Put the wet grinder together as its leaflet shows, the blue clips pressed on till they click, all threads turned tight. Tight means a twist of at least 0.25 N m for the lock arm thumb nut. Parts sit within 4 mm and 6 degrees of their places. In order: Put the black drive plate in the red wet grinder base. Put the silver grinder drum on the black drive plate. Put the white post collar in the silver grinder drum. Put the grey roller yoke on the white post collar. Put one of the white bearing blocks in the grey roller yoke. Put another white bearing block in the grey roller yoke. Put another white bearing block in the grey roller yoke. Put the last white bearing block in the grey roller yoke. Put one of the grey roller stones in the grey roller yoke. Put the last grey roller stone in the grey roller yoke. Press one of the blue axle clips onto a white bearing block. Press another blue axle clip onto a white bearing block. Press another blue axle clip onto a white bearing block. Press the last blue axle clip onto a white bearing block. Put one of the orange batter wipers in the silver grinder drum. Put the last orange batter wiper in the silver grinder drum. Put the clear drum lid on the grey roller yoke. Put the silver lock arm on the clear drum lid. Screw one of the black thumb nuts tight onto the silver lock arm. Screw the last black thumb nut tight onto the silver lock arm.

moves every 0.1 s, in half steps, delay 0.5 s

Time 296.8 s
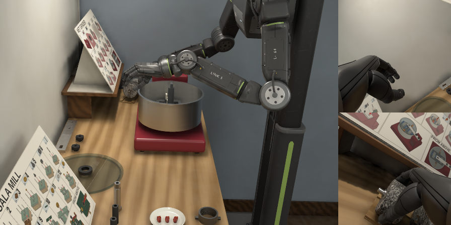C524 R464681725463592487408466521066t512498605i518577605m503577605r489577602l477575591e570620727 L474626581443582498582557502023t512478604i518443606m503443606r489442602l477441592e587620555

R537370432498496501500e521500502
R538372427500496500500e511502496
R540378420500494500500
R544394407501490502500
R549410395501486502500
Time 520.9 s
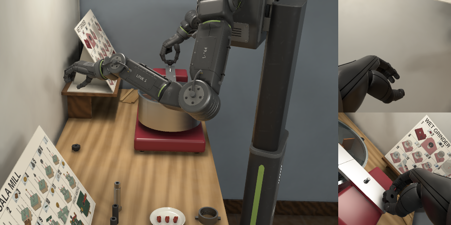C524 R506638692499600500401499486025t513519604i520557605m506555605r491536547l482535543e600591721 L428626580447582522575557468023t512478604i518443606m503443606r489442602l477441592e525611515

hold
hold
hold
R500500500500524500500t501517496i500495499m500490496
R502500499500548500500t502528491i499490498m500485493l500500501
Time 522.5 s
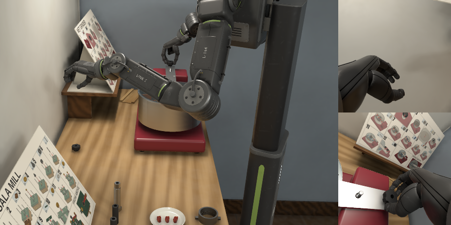C524 R506638692500600500411500545025t511518605i520557605m503555605r491536547l481535543e597606709 L428626581447582522575557468023t512478604i518443606m503443606r489442602l477441592e525611515

R502494506496358501500m500502500
R499494504495358504500m501502500r500500501l500500501
R498494501494354502500t501500500i500501500m501502501r500498505l501498503
R499492496494352502500m501502500e403530497
R499492496494358502500t501504500i500501500m501498500r501498507l501498505e392510502
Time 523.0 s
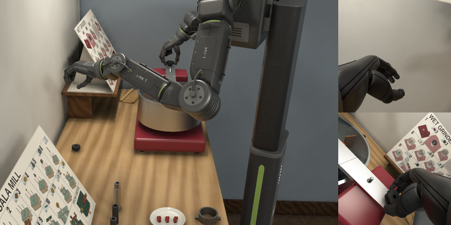C524 R507639692503600502409503458034t512514605i519562605m503561605r491536547l481535544e596585725 L428626581447582522575557468023t512478604i518443606m503443606r489442602l477441592e525611515

R499494498496398499500t500510500m501493500l501499504e414494506
Rt500505500i501500500m501497500
R504496499499482498500t500509498i500494500m500497499r500501500l501500500e479484507
R506496498500504500500t501518494i499488498m500492496r500500498l500500498e499478511
R504498499500548500500t503527489i498484496m500487494l501500498e529460518
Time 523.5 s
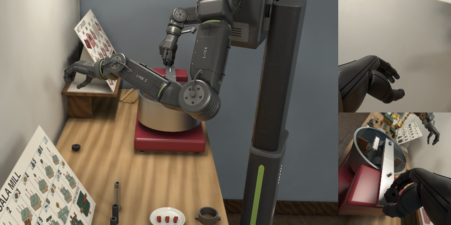C524 R507639692500600501478501403035t513515605i519563605m504562605r491534553l482533547e581586727 L428626581447582522575557468023t512478604i518443606m503443606r489442602l477441592e526611515

R504498499500592500500t503522492i499488497m500489496r500500498l501500498
R504498499501626502500t505525491i499487497m500488496r500500498l501500498
R504498499501640502500t505527489i498485496m500487495r500500498
R504498499501640502500t505529488m500486495r500500498l500500498
R503498497499636503500i497484495r500500498l500500498
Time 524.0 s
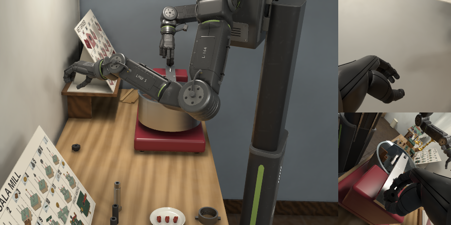C524 R506639692501600501494501400024t511522604i520560605m505559604r492534554l482533548e576582729 L428626581447582522575557468023t512478604i518443606m503443606r489442602l477441592e526611515

R503498495499636504500r500500498
R502498493499638504500t506528487r500500498l500501498
R499496496500644506500
R499496496500644508500t506525491i498487497m499488496r500500498
R497494497502612508500t503511497i499495499m500495498r499500500l500500501e474588464
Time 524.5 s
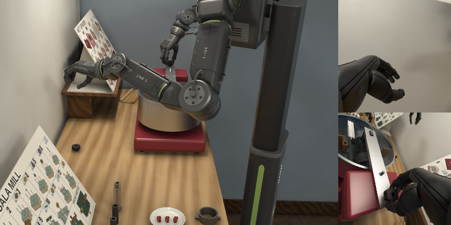C524 R507639693503600502417503445023t511523604i520560605m506558604r492534551l483533545e590573732 L428626580447582522575558468023t512478604i518443606m503443606r489442602l477441592e526611515

R497496497502562506500t499500500i500501500m500501500r500500501
R497498499501490502500i500502500m501502500
R497498499500426500500t501500500i500503500m500502500l500499500
R502498499499384498500t502500500i500503500m500503500
R504498501500366500500t501499499i500504500m500504500
